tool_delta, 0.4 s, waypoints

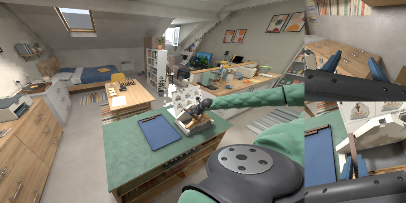R 347 572 718, -26 80 54, 90 0 43, 13. L -634 511 118, -27 82 51, 23 57 -79, 70. Base. Camera 1609, 0 53 85, 100 0 0

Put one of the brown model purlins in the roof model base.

R498500500497500496487 L500500500 B500500500
